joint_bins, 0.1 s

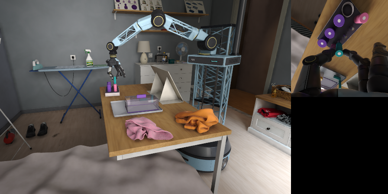R joints 24 64 -31 66 32 59 114, 711 -544 928, -2 0 -100, -99 -16 2, 19, tips 0 -23 175, 30 108 170, 0 19 177, -30 95 176. Torso joints 593. Base. Camera 1487 837 1223, -61 -73 -30, -77 64 0

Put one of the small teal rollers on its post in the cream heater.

128 129 128 128 128 127 128 6 128 128 128 128 128 128 128 128 128 128 128 128 128 128 128 128
